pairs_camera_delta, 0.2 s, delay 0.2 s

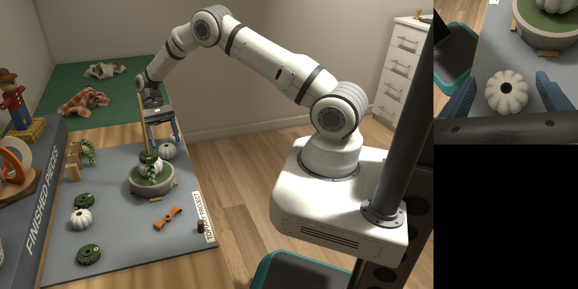R -176 -11 1104, 32 93 -18, -91 25 -34, 75. Base. Camera 668, -2 -83 -55

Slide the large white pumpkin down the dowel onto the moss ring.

position x=+1 y=+31 z=+20 rotation rx=-0.4 ry=-0.1 rz=+0.3
